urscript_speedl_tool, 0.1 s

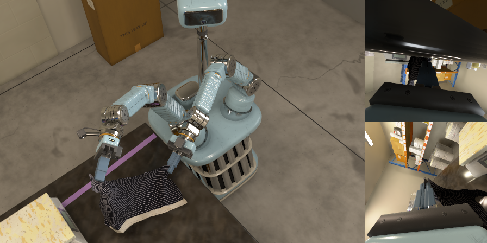R -310 1076 601, -12 6 -99, -46 88 11, 3. L -125 1316 763, -48 24 -84, 87 0 -50, 2. Camera 2250, -5 80 60, 100 6 0

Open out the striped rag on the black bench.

speedl(in_tool([-0.007, -0.012, 0.004, 0.01, 0.00, -0.05]), a=5) # right
rq_move(246) # right
speedl(in_tool([0.000, 0.000, 0.000, 0.00, 0.00, 0.00]), a=5) # left
rq_move(247) # left
